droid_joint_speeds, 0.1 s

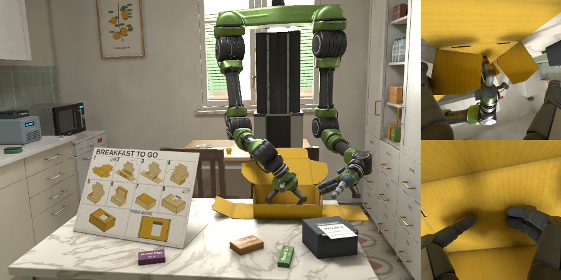R joints -20 13 76 39 -74 108, 520 17 863, 1 2 -100, -6 -100 -2, 48, tips 0 -33 130, 12 32 131, -12 32 130. L joints 17 -9 90 83 -47 146, 507 141 922, 31 -82 -48, 94 20 26, 126, tips 0 103 127, 12 -101 129, -12 -103 128. Torso joints 740. Base. Camera 1841 -29 1381, -97 -17 -18, -16 99 -4

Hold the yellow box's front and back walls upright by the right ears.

[0.00, 0.00, 0.00, 0.00, 0.00, 0.00, 0.59, 0.000, 0.000, 0.000, 0.000, 0.000, 0.000, 0.000, 0.000, 0.000, -0.08, 0.36, -0.42, -0.27, -0.39, 0.35, 0.00, 0.000, 0.000, 0.000, 0.000, 0.000, 0.000, 0.000, 0.000, 0.000, 0.000, 0.000, 0.000, 0.00]
